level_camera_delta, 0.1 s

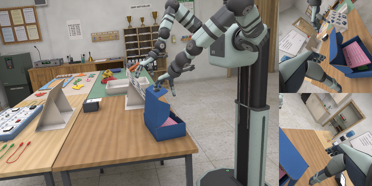R 7 266 1299, -12 99 -3, -93 -12 -34, 81, tips 13 -11 103, 18 89 104, 4 90 105, -11 90 102. L 99 304 1050, -9 99 8, 71 12 -69, 81, tips 13 11 103, 18 -88 105, 4 -90 105, -10 -90 102. Base. Camera 1355, -3 27 96, 100 10 0

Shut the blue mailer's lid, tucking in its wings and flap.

R495502503501480499500t500500500i500500500m500500499 L492497502500500499500t500500500i500498499m500500500 B500500500
